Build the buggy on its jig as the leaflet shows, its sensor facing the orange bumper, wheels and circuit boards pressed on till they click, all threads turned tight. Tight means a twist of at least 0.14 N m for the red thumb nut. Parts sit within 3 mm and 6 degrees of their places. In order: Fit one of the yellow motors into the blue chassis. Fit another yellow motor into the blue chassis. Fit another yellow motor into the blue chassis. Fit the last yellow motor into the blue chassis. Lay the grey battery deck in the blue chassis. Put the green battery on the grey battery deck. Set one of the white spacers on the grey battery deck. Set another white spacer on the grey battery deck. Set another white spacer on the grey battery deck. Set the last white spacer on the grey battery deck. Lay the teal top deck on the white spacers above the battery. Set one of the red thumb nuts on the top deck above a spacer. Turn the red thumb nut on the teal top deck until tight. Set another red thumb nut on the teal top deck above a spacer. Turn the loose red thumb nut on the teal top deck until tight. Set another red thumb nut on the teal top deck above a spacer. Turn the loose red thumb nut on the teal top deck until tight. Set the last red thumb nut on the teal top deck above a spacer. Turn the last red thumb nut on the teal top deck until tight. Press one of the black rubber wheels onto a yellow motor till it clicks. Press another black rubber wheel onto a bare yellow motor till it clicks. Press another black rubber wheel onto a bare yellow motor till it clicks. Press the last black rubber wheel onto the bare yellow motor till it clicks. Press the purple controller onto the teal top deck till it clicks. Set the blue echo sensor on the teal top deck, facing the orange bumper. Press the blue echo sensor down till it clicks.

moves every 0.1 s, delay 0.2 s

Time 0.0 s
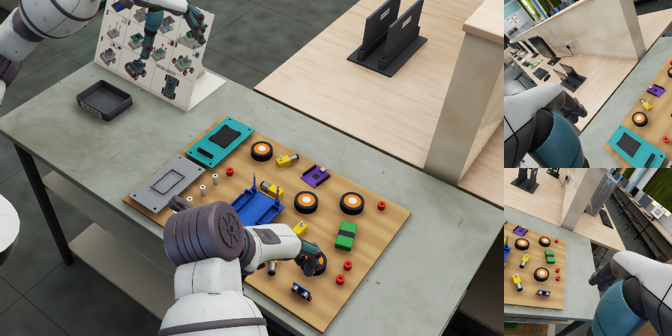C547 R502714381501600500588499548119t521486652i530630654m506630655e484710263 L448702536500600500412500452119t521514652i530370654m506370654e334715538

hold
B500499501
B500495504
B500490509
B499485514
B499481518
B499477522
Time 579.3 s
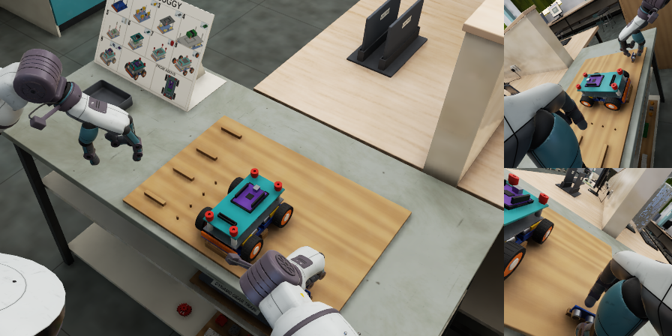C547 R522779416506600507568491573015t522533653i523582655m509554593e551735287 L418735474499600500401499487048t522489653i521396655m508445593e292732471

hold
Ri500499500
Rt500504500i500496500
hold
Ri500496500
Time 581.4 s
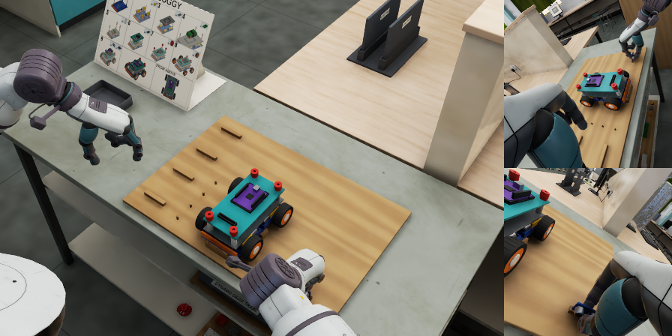C547 R522780416506600507568491573000t521545653i524573655m509553590e551736287 L418735474499600500401499487048t522489653i521396655m508445593e292732471

Rm500500496
Rm500500496
hold
Rm500500496
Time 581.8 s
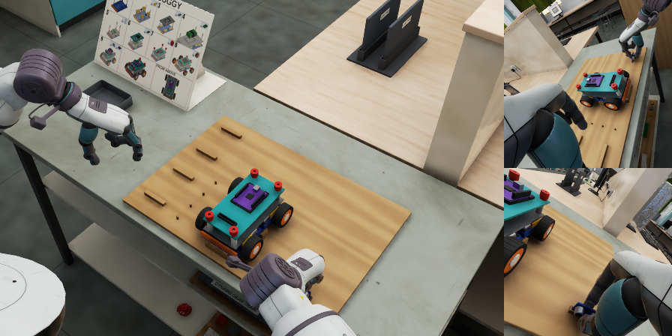C547 R522780416506600507568491573000t521545653i524573655m509554585e551736287 L418735474499600501401499487048t522489653i521396655m508445593e292732471

R500496500e500495500
R500491500e500493500
R500483500m500502498e500491501
R500476500
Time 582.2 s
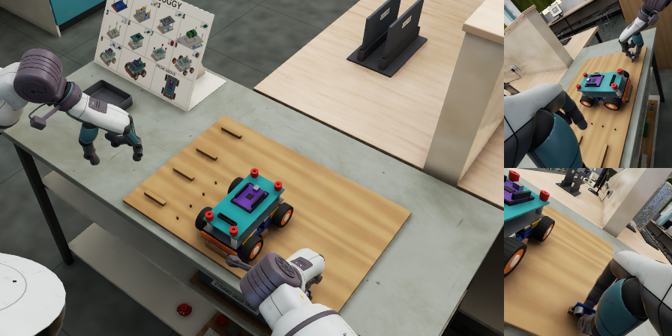C547 R522779416506600507568491573000t521545653i524573655m509554580e551736287 L418735474499600500401499487048t522489653i521396655m508445593e292732471

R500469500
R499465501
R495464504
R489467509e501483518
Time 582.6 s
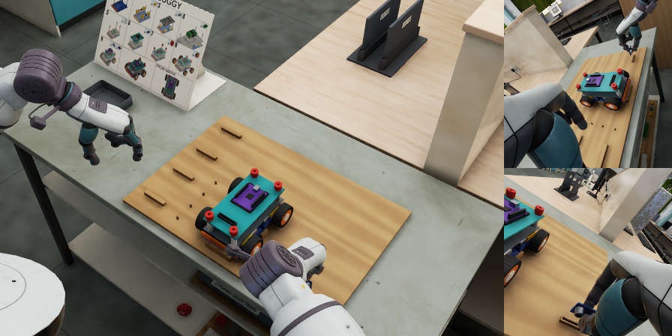C547 R522769416506600507568490573000t521545653i524573655m509556579e551732288 L418735474499600500401499487048t522489653i521396655m508445593e292732471

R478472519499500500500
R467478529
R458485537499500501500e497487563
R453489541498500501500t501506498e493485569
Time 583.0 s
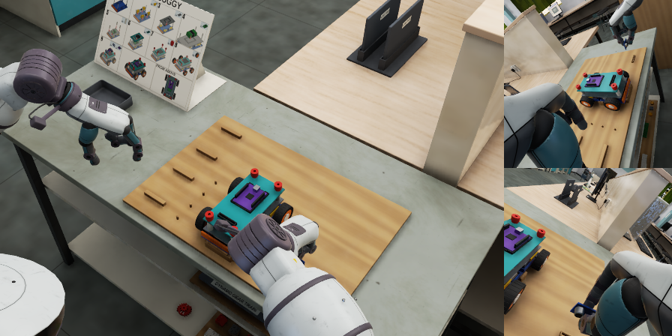C547 R515755421506600507568491573000t521547652i524570654m509556579e551726296 L418735474499600501401499487048t522489653i521396655m508445593e292732471

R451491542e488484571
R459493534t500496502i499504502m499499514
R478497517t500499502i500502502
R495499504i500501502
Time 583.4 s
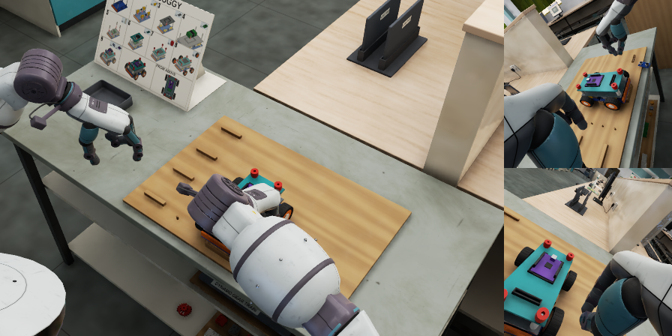C547 R496751438505600505568493573000t522551651i525567653m509556579e549720324 L418735474499600501401499487048t522489653i521396655m508445593e292732471

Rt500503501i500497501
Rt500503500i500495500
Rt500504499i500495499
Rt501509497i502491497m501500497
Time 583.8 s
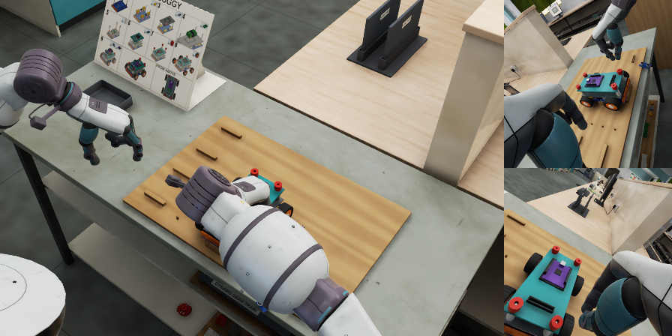C547 R493750440505600505568493573000t521550654i525568656m508555592e547719331 L418735474499600501401499488048t522489653i521396655m508445593e292732471

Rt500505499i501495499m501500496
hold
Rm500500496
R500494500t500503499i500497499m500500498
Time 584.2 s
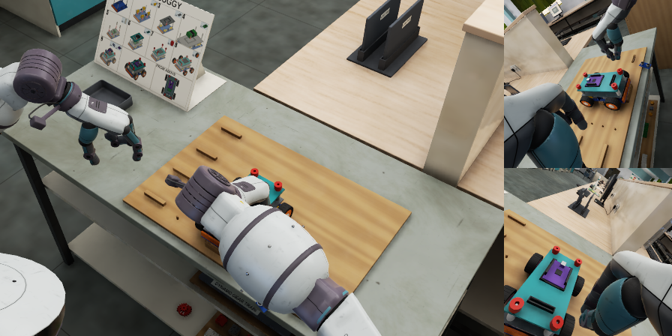C547 R493750440505600505568493573000t521551654i525567656m509555589e547719331 L418735474499600501401499487048t522489653i521396655m508445593e292732471

R500487500t500502499m500499500
R502481496500498500500t500499499i500500499m500499502
R506480489499494500500t500491499i499508500m500500504
R513483477499487500500t500484500i498515500m500500505
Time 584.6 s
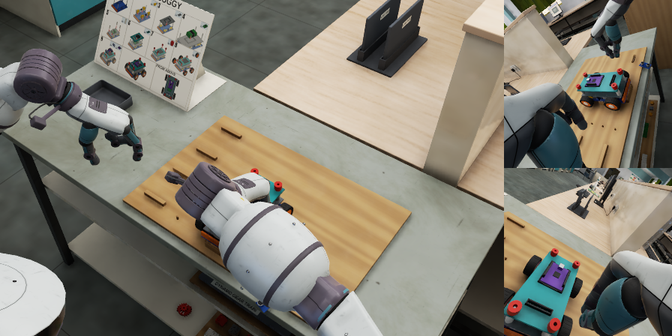C547 R493746440505600505568493573000t521550654i525567655m509554588e547717330 L418735474499600500401499487048t522489653i521396655m508445593e292732471

R521487465499479501500t500484500i498515500e511506440
R528489455498473502500t500490500e511510421
R531488448498470502500
R532487446498469502500
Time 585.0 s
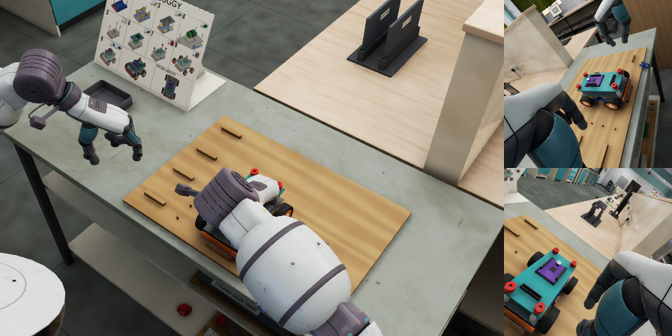C547 R499740429505600504550494586012t521535653i523581655m509554593e549717317 L418735474499600500401500487048t522489653i521396655m508445593e291732471

R532487447498468502500
R529489453498471502500
R524491461498477502500e492505457
R516497474498484502500
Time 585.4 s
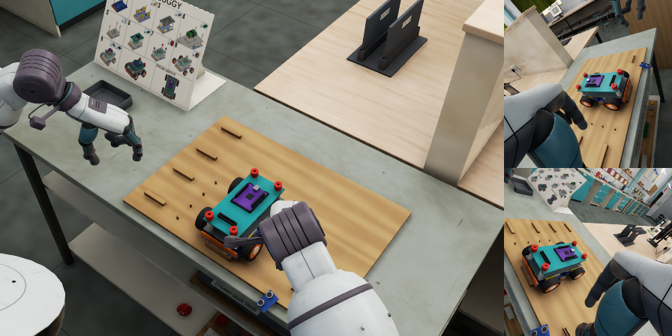C547 R512735407502600502507497600015t521533653i523583655m509554593e550723284 L418735474500600501401500487048t522489653i521396655m508445593e291732471

R509504485498491501500
R504508494
hold
hold
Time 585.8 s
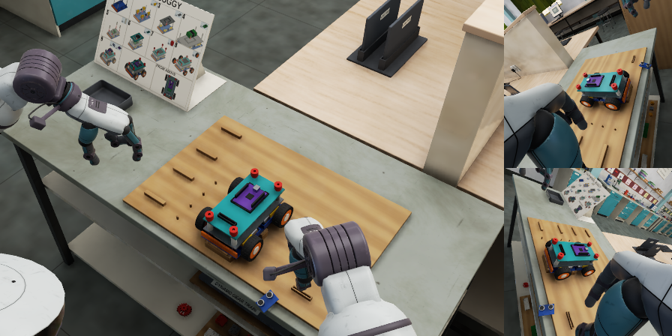C547 R517735397501600501487499599015t521533653i523583655m509554593e547726270 L418735474499600501401499487048t522489653i521396655m508445593e291732471

hold
L505502496499499499500
L511504492498498498500t500498500i500501500
L522509485496497496500t500494500i500504500
R501500500500499500500 L531513479495496493500
